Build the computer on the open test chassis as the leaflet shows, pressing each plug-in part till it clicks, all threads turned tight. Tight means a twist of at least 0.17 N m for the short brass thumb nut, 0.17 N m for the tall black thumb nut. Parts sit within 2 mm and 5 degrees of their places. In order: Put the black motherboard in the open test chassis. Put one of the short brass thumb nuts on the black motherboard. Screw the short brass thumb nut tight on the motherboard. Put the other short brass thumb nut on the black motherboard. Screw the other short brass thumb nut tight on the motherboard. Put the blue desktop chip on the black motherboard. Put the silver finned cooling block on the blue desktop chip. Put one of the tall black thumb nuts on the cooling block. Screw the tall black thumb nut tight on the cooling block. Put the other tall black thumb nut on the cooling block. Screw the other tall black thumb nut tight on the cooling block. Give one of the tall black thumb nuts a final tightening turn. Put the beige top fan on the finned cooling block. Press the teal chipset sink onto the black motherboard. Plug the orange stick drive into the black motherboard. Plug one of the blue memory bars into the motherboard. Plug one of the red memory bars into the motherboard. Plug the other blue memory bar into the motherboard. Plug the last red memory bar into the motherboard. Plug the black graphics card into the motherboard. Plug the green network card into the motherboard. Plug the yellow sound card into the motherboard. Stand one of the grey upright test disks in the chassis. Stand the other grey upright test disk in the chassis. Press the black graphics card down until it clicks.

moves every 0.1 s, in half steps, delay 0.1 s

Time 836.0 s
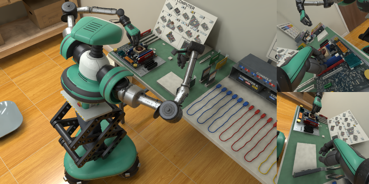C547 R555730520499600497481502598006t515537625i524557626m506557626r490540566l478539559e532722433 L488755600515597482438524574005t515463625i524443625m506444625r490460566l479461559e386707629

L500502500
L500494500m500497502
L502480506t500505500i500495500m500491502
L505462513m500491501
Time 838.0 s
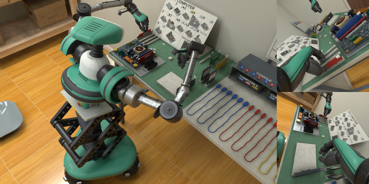C547 R555730520498600497481503598006t515537625i524557626m506557626r490540566l478539559e532722433 L505757646529595490438527574015t515468624i524438626m506438626r490460566l479461559e407711632

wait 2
L500504500499498498500
L500508500497498497500
L500514500
L500518500
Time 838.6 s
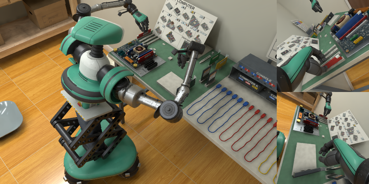C547 R555730520498600497481503598006t515537625i524557626m506557626r490540566l478539559e532722433 L505758646530595489438528573015t515468624i524438626m506438626r490460566l479461559e407712632

L500520500
L499516498
hold
hold
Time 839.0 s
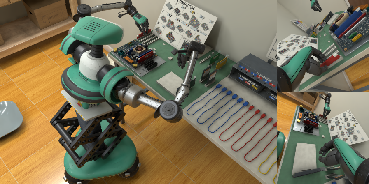C547 R555730520498600497481503598006t515537625i524557626m506557626r490540566l478539559e532722433 L506761646530595489438528573015t515468624i524438626m506438626r490460566l479461559e407714632

hold
Lt500495500i500506500m500506500
hold
L500500500t500495500i500506500m500506500
Lt500495500i500507500m500506500
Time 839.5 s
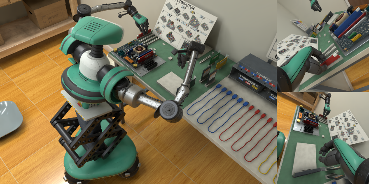C547 R555730520498600497481503598006t515537625i524557626m506557626r490540566l478539559e532722433 L506761646530595489438528573006t515464625i524443626m506443626r490460566l479461559e407714632

Lt500495500i500506500m500506500
Lt500496498i499502498m500503498
Lt501489496i498504497m499504496r500500498l500499498
Lt502483493i498505496m499506495r500500497l500500497
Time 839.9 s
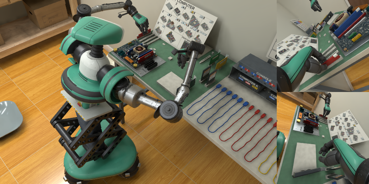C547 R555730520498600497481503598006t515537625i524557626m506557626r490540566l478539559e532722433 L506762646530595489438528573002t515463624i523446625m506445625r490460565l479461558e407714632

hold
Li499507498m500507497r500500497l501499498
Lr500500497l501499498
Ll501499498
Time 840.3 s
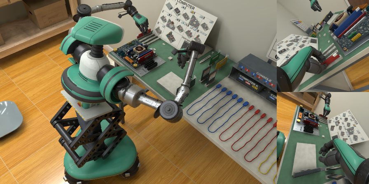C547 R555730520498600497481503598006t515537625i524557626m506557626r490540566l478539559e532722433 L506762646530595489438528573001t515462624i524446625m507445625r490460562l479460556e407714632

Lm499508496r500500497l500500498
L500494500
L500486500i498507497r500499497l500500498
L499472496
